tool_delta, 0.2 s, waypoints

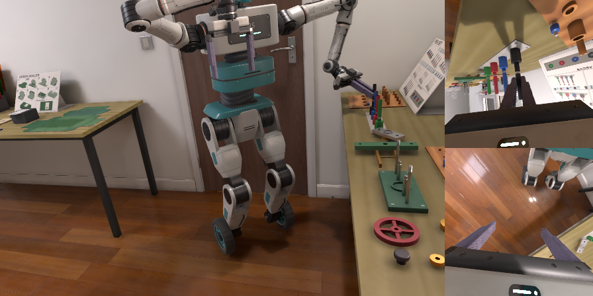R 14 188 1109, 0 100 0, 91 0 42, 128. L 624 424 1429, 48 41 -77, 85 -1 52, 13. Base. Camera 1264, -5 39 92, 99 13 0

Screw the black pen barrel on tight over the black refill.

R500499501 L507500503500500500487 B500500500
